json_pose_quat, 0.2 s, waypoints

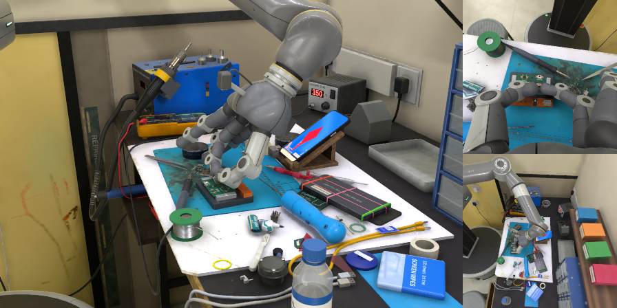R 489 -59 28, -60 -13 -79, -24 97 3, 3, tips 0 -15 158, 30 115 165, 0 11 160, -30 116 165. Base. Camera 402 -833 381, 13 92 -37, 99 -15 -1
{"arm": {"position": [0.489, -0.059, 0.028], "rotation": [0.325, 0.119, -0.938, 0.026], "gripper": 0.003, "thumb": [0.000, -0.015, 0.158], "index": [0.030, 0.115, 0.165], "middle": [0.000, 0.011, 0.160], "ring": [-0.030, 0.116, 0.165]}, "base": [0.000, 0.000, 0.000]}

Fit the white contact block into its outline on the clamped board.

{"arm": {"position": [0.489, -0.059, 0.026], "rotation": [0.325, 0.120, -0.938, 0.026], "gripper": 0.000, "thumb": [0.000, -0.014, 0.157], "index": [0.030, 0.116, 0.164], "middle": [0.000, 0.009, 0.159], "ring": [-0.030, 0.116, 0.164]}}
